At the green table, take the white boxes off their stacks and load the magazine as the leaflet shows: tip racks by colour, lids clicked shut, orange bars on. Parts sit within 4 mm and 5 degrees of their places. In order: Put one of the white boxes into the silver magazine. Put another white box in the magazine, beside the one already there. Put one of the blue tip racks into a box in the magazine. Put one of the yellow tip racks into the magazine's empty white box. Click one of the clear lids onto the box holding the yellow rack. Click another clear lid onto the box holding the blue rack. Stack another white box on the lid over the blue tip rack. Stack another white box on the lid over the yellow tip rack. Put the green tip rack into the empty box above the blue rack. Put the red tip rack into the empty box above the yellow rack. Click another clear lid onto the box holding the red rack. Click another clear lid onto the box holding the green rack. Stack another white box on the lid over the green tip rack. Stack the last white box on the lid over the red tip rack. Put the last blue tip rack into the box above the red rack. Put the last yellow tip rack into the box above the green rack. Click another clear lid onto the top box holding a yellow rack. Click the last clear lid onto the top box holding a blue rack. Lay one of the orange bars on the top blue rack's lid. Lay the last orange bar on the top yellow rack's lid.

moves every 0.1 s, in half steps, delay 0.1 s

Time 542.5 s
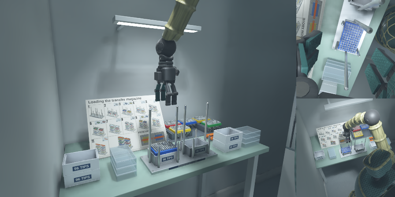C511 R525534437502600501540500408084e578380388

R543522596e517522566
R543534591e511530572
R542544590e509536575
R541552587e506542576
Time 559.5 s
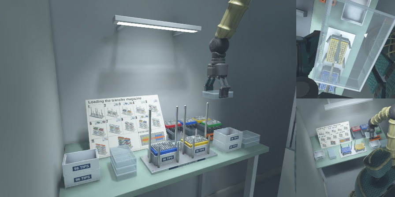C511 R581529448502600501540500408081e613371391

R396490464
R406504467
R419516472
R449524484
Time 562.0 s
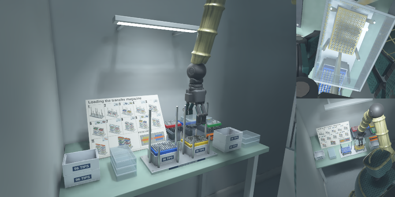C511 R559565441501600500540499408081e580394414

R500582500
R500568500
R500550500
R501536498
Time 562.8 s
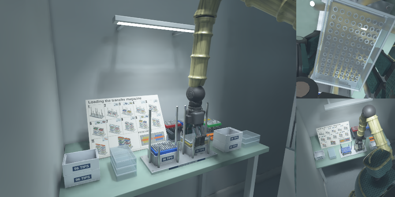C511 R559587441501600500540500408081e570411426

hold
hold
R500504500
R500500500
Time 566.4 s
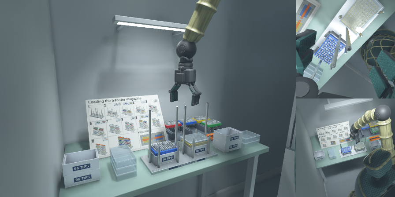C511 R540534432501600501577500436098e592376391

R413462462497464501500
R411470461499464502500e484502492
R411480461499462502500e473508495
R410486460499462502500
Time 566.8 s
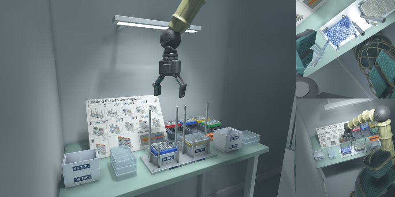C511 R522527424501600501592499460098e588376388

R410496460500464500500
R411506461500464500500
R415518463499464502500
R417530464499464502500
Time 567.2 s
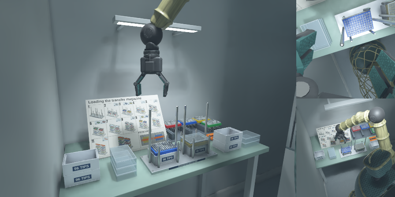C511 R505526416501600501599499484098e581380389

R423544466499464502500
R431560468499462502500
R439578473499464502500
R451592477499466502500e426562519
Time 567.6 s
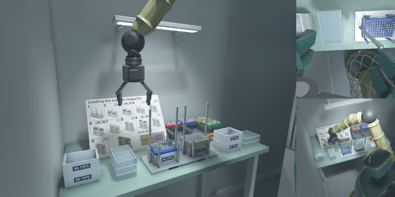C511 R488535409501600501599499512098e568389394

R463600485501470503500e428564515
R477606488501474503500e435568519
R488604493499480502500e442566519
R497596498500486500500e450560514
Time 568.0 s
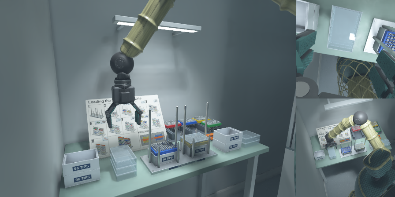C511 R479559405501600501593499536098e549407399

R500574500e462546510
R502548501501498503500e475528503
R503526499e487514499
R503510499
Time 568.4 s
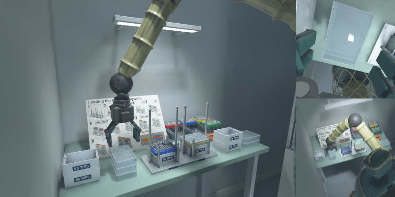C511 R478573405500600501592500540098e543414401

hold
hold
hold
R500508500
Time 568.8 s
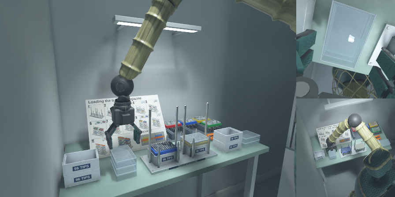C511 R479574405500600501592500540098e543414401

R498518499
R497536498
R494548499
R496550500
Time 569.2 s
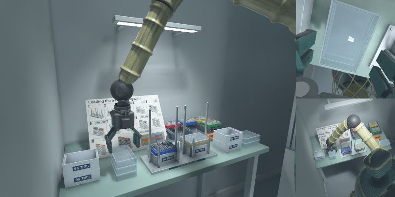C511 R478581405500600501592500540098e539419401

R497544501
R500532500
R501522498
hold
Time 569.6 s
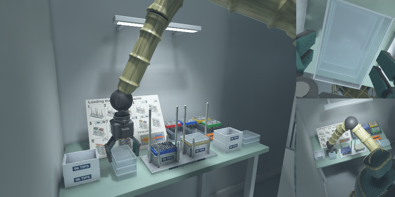C511 R478588405500600501592500540098e536425402

R500502500
hold
R500500500500500500471
hold
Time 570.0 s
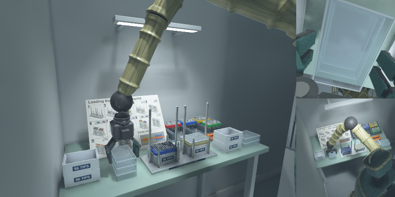C511 R478589405500600501592500540094e535425402

hold
hold
hold
hold
R500488500
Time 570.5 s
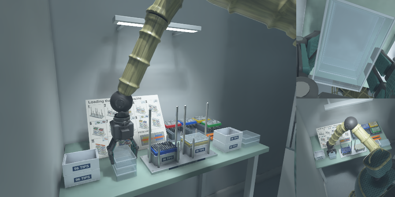C511 R477589405500600501592500540081e535425401

R501474498
R503450499500504500500
R503428499500510500500
R503408502500516500500
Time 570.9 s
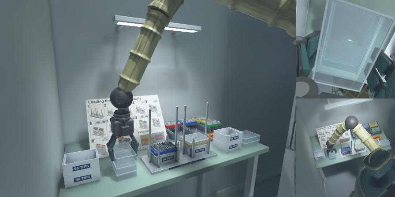C511 R478581405500600501592500538081e540418401

R507398504501520498500
R511396504499522497500e553428478
R515396506498526499500
R521398508500530500500
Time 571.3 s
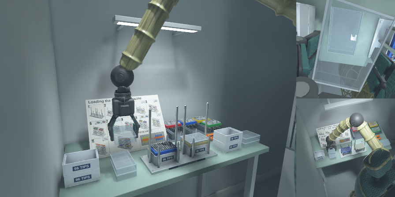C511 R480559406500600501597500523081e552402396

R528402512500532500500
R533412515498534499500
R537422515498536499500
R538436518499536497500
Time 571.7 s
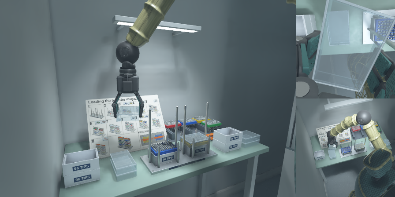C511 R486539408500600501600500499081e565389391

R538446518501534498500
R541458517501534498500e533466468
R541466517500536500500e530470469
R543474518500536500500
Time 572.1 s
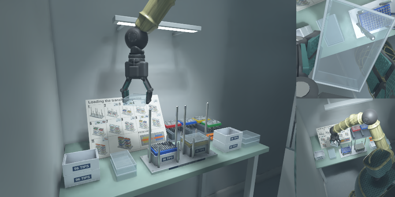C511 R493529412500600501597500476081e572383386

R543482518500536500500
R544488519500536500500
R543494518501536498500
R541498517499534497500
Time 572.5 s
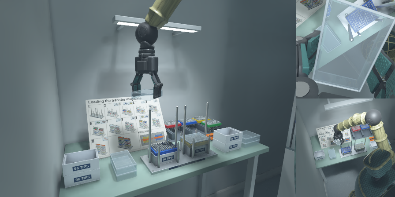C511 R504525416500600501585501447081e578378381

R539504516498534499500
R535508516500536500500
R536512514501536498500
R531514511501534498500
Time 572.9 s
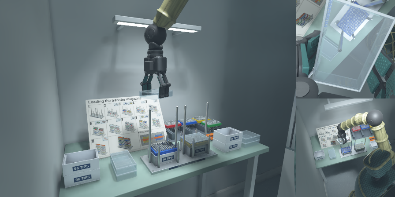C511 R512526420501600500568500427081e579377378

R526518511500534500500
R521522508500536500500e478506482
R515522506500534500500e472508481
R505520503503522499500e477510491
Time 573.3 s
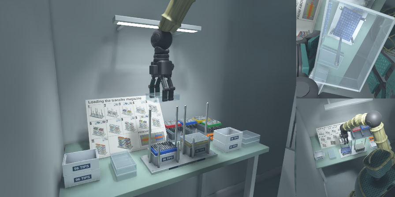C511 R518530422501600500546500411081e575378376

R501518498503510499500e485508502
R501512498e490506501
Re496502502
hold
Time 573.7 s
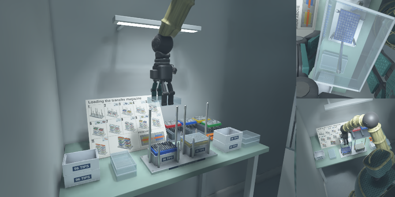C511 R518533422501600501539501408081e572379376

hold
hold
R500500500
R500506500
R500516500
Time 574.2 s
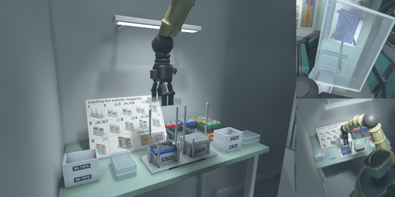C511 R518534422501600501540500408081e572379376

R500528500497498501500
R500536500
R502550501500500500500e468526518
R500568500e454538522
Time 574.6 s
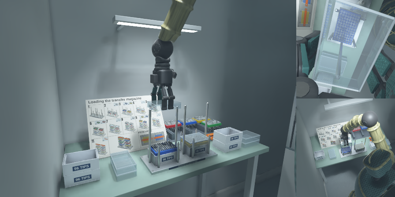C511 R518540423501600500540499409081e568383381

R498580499e450546533
R498586499
R502586501
R502586501
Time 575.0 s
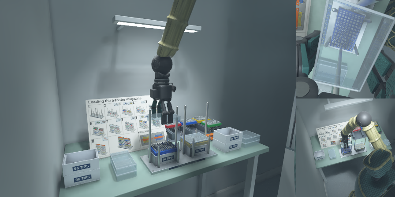C511 R518558423501600500540499408081e557394389

R501584498
R499584497
R500574500
R500558500
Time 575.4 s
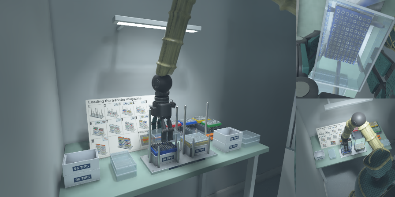C511 R518577422502600500540499408081e548407398

R500542500
R500532500
R500526500
R500522500
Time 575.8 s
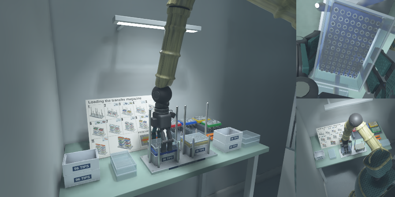C511 R518586422501600500540500408081e544413401

R500514500
R500510500
hold
hold
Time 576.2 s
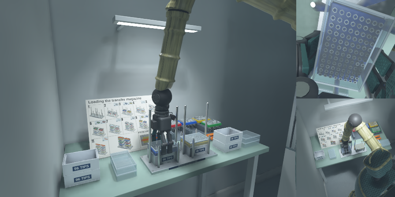C511 R518587423501600500540500408081e544414401

R500504500
R500500500
R500494500
R500490500
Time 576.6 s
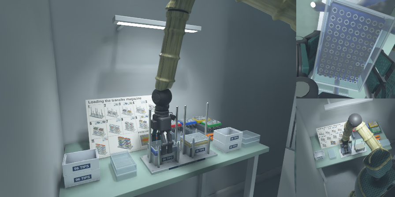C511 R518587423501600500540500408081e544414401

R500490500
hold
hold
hold
R500502500
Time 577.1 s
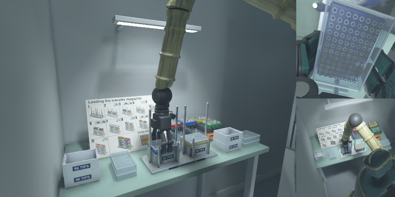C511 R518586423501600500540500408081e545413401

R500504500
R500506500
R500506500
R500504500
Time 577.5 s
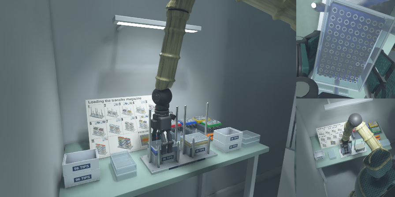C511 R518587423501600500540500408081e544414401

hold
hold
R500502500500500500514
R500502500500500500513
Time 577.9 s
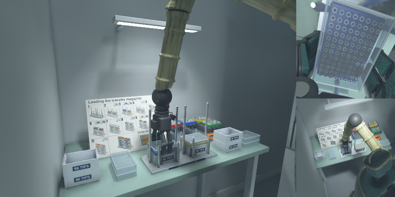C511 R518587423501600500540500408084e544414401

hold
hold
R501494498
R501482498
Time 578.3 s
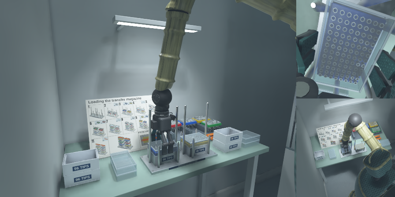C511 R518587423501600500540500408094e544414401

R498462499
R498438499
R501416498e538436460
R501400498
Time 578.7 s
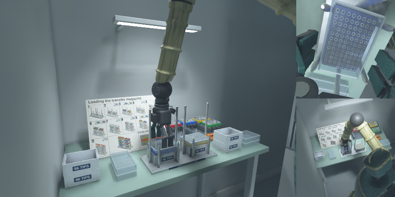C511 R518575423501600500540500408094e550404396

R495394497500500500504
R487396495
R465412488
R433438476498502499500
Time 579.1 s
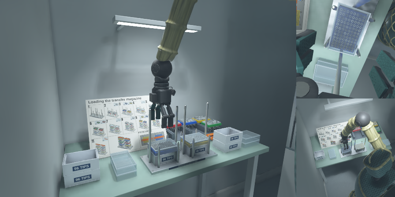C511 R515553421500600501540500408098e560390385

R409466469
R398486465e451518450
R398498465500502500500e444528453
R399506463e453532477
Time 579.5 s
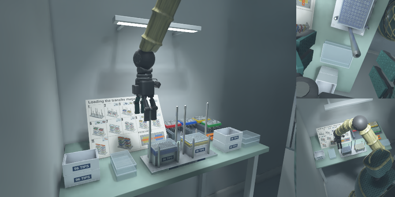C511 R494548414501600500539500408098e551393374

R399512463e463536511
R398518467e465540523
R400522468e465544528
R401526467e463550531
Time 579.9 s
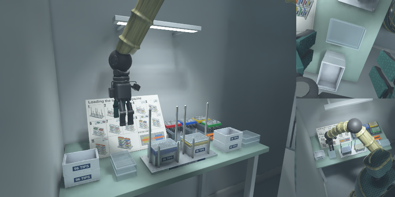C511 R475551408502600500539500408098e545399375

R400528464e460556532
R402532465501502503500e460562536
R404538466e457568533
R407542468e455576529
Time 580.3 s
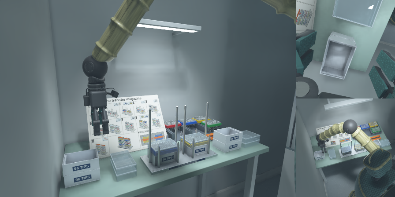C511 R451558399502600500538500407098e534415383

R418548470e457578525
R433554476499502502500e461576523
R457550486e471560518
R482540494e485538517
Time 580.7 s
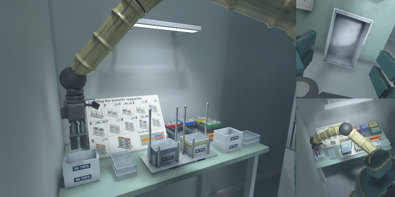C511 R437569394502600500537499407098e525430388

R498524499e496518514
Re500504507
hold
hold
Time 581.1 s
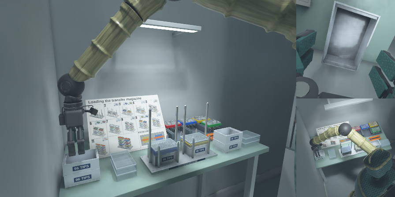C511 R436572394501600500537499407098e525433389

hold
R500508500
R500518500
R501536498
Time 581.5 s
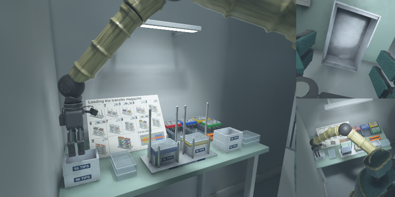C511 R436574394501600500537499407098e524434390

R501548498
R501550498e489536514
R500542500502500501500e495536525
R500530500e496526519
